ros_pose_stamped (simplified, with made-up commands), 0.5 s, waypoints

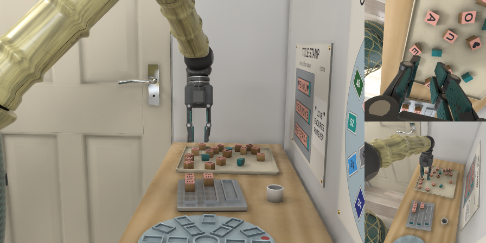R 729 22 885, -9 -17 -98, 85 -53 1, 30. Camera 148 -1005 1150, 45 87 -18, 89 -46 -1
pose: {position: {x: 0.7293, y: 0.0223, z: 0.8850}, orientation: {x: 0.870, y: 0.484, z: -0.082, w: 0.051}}
gripper: {position: 0.0304}

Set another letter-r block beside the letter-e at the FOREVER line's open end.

pose: {position: {x: 0.8172, y: 0.1512, z: 0.8644}, orientation: {x: 0.883, y: 0.469, z: -0.007, w: 0.007}}
